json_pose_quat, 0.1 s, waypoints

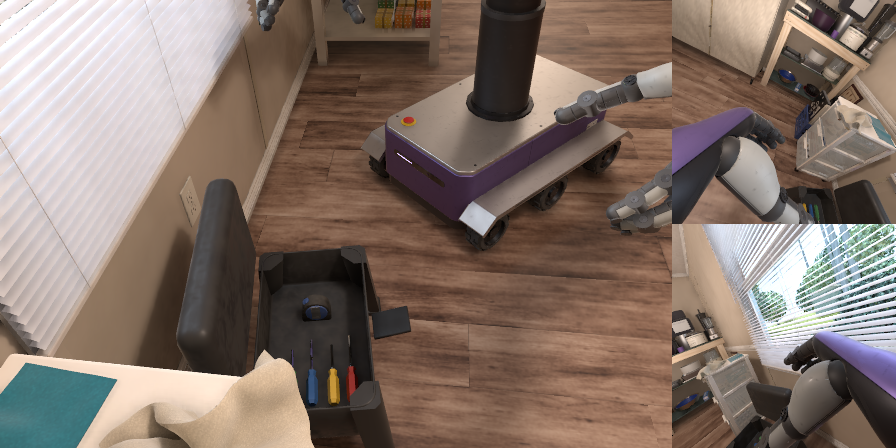R 617 -57 749, 41 79 -46, 91 -32 26, 168, tips 26 -18 216, 37 182 218, 7 183 219, -22 184 213, -49 181 180. L 608 656 741, 70 -49 -52, -41 -87 28, 158, tips 26 10 217, 37 -173 220, 7 -175 219, -22 -176 213, -49 -175 183. Camera 1264 979 1264, -38 -61 -69, -81 59 -8
{"right": {"position": [0.617, -0.057, 0.749], "rotation": [0.203, -0.657, -0.545, -0.479], "gripper": 0.168, "thumb": [0.026, -0.018, 0.216], "index": [0.037, 0.182, 0.218], "middle": [0.007, 0.183, 0.219], "ring": [-0.022, 0.184, 0.213], "little": [-0.049, 0.181, 0.180]}, "left": {"position": [0.608, 0.656, 0.741], "rotation": [0.223, 0.863, -0.124, 0.435], "gripper": 0.158, "thumb": [0.026, 0.010, 0.217], "index": [0.037, -0.173, 0.220], "middle": [0.007, -0.175, 0.219], "ring": [-0.022, -0.176, 0.213], "little": [-0.049, -0.175, 0.183]}}

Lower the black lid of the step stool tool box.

{"right": {"rotation": [0.204, -0.656, -0.546, -0.480]}, "left": {"position": [0.640, 0.622, 0.730], "rotation": [0.215, 0.859, -0.195, 0.421], "gripper": 0.136, "thumb": [0.026, -0.003, 0.217], "index": [0.037, -0.161, 0.220], "middle": [0.007, -0.163, 0.219], "ring": [-0.022, -0.164, 0.213], "little": [-0.049, -0.172, 0.184]}}
